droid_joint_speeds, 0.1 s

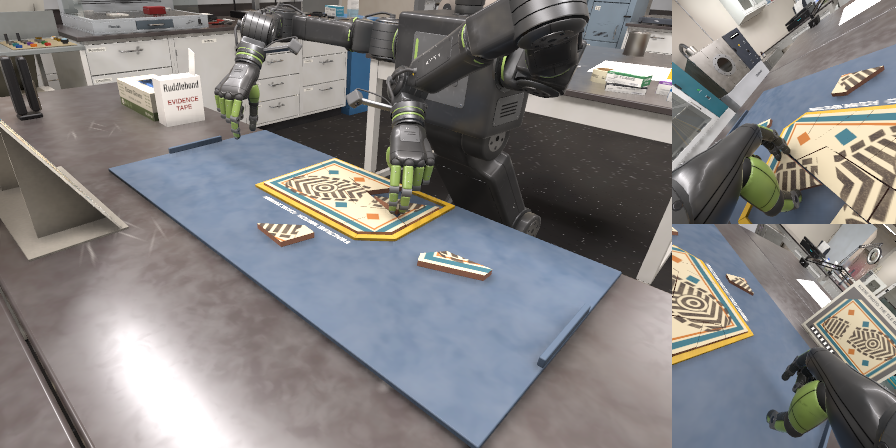R joints 97 64 -92 115 79 -59 27, 483 -215 83, 1 0 -100, 88 48 1, 30, tips 15 15 125, 15 78 125, 6 44 74, -10 40 66, -22 39 60. L joints 116 23 -124 132 71 -99 155, 392 170 32, 13 11 -99, -64 -75 -16, 49, tips 15 -11 124, 24 -77 125, 6 -75 126, -10 -41 58, -22 -41 52. Torso joints 403. Base. Camera 951 663 399, -56 -66 -49, -77 63 2

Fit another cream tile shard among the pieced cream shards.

[0.00, 0.00, 0.00, 0.00, 0.00, 0.00, 0.00, 0.69, 0.000, 0.000, 0.000, 0.000, 0.000, 0.000, 0.000, 0.000, 0.000, 0.000, 0.000, 0.000, 0.000, 0.000, 0.000, -0.01, 0.03, -0.03, -0.03, -0.04, 0.02, -0.04, 0.64, 0.000, 0.000, 0.000, 0.000, 0.000, 0.000, 0.000, 0.000, 0.000, 0.000, 0.000, 0.000, 0.000, 0.000, 0.000, 0.000, 0.000, 0.000, 0.00]
